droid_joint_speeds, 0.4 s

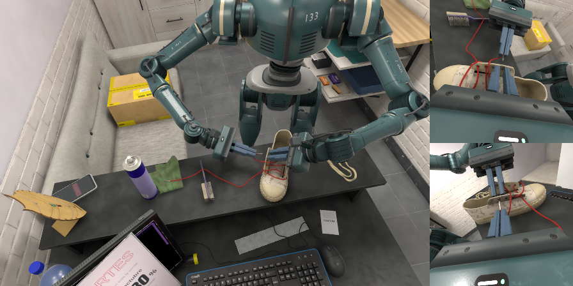R joints 50 56 -75 102 -31 36 -85, 435 -76 62, 11 96 -24, 98 -15 -15, 1. L joints 57 31 -63 90 -73 68 -49, 448 -9 79, -21 -78 -60, -98 14 16, 9. Torso joints 486. Base. Camera 951 -30 785, -59 -19 -79, -20 98 -9

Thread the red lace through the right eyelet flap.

[0.00, 0.00, 0.00, 0.00, 0.00, 0.00, 0.00, 1.00, 0.00, 0.00, 0.00, 0.00, 0.00, 0.00, 0.00, 0.91, 0.000, 0.000, 0.000, 0.000]
